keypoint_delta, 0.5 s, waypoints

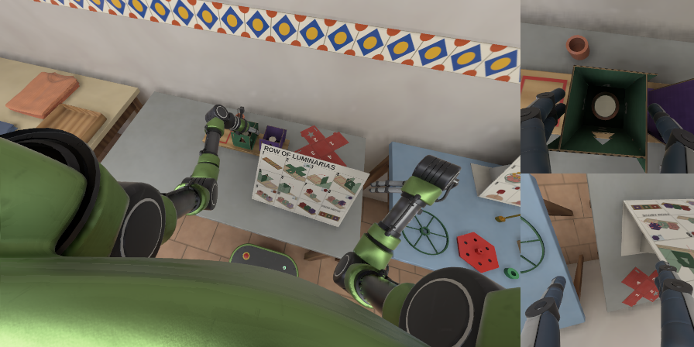R 490 680 253, -13 97 21, -94 -19 27, 126, tips 0 -70 148, 12 75 147, -12 75 147. L -79 800 646, 13 87 48, 96 0 -27, 116, tips 0 67 145, 12 -66 146, -12 -66 147. Base. Camera 908, 0 90 44, 100 0 0

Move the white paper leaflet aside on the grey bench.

R500500500t500493498i500500499m500501499 L498481494505500498496500501t500501500i500500500m500500500 B500500500
